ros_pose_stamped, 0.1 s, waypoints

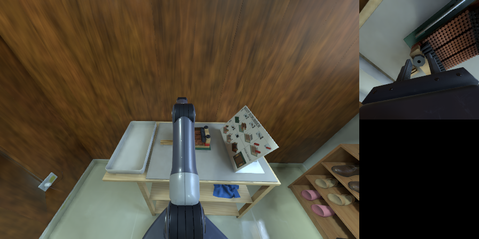R 493 -464 926, 1 -1 -100, -92 -39 0, 42. Base. Camera 0 88 1566, 54 -58 -61, -73 -68 0
pose: {position: {x: 0.4931, y: -0.4640, z: 0.9260}, orientation: {x: 0.832, y: -0.554, z: 0.004, w: 0.001}}
gripper: {position: 0.0416}
base: {forward: 0.0000, left: 0.0000, turn_left: 0.000}

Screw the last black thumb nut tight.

pose: {position: {x: 0.4935, y: -0.4642, z: 0.9266}, orientation: {x: 0.832, y: -0.554, z: 0.003, w: 0.001}}
gripper: {position: 0.0016}
base: {forward: 0.0002, left: 0.0002, turn_left: 0.000}
